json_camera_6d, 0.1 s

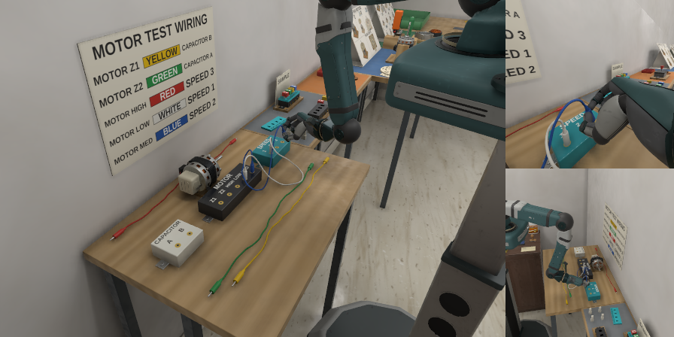R 95 -112 1163, -77 42 48, 2 -74 67, 1, tips 17 35 106, 19 57 108, 6 45 63. Camera 1492, 0 -83 -56
{"arm": {"position": [0.095, -0.112, 1.163], "rotation": [-0.637, -0.523, -0.566, 0.018, -0.745, 0.667], "gripper": 0.001, "thumb": [0.017, 0.035, 0.106], "index": [0.019, 0.057, 0.108], "middle": [0.006, 0.045, 0.063]}}

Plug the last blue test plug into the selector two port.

{"arm": {"position": [0.086, -0.116, 1.163], "rotation": [-0.466, -0.703, -0.538, 0.126, -0.654, 0.746], "gripper": 0.000, "thumb": [0.019, 0.048, 0.099], "index": [0.021, 0.045, 0.101], "middle": [0.006, 0.045, 0.063]}}
